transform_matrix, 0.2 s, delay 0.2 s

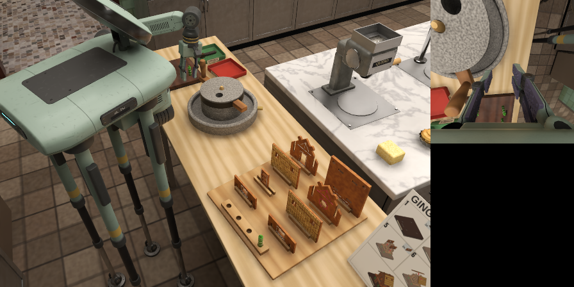R 481 75 197, -16 4 -99, -92 36 16, 40. Base. Camera -392 -930 1045, 51 51 -69, 67 -74 -5
matrix: -0.359 -0.920 -0.161 0.481 -0.933 0.357 0.037 0.075 0.024 0.163 -0.986 0.197; gripper: 0.040
base: 0.000 0.000 0.000

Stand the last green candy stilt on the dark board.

matrix: -0.344 -0.918 -0.195 0.444 -0.938 0.346 0.027 -0.027 0.043 0.192 -0.980 0.206
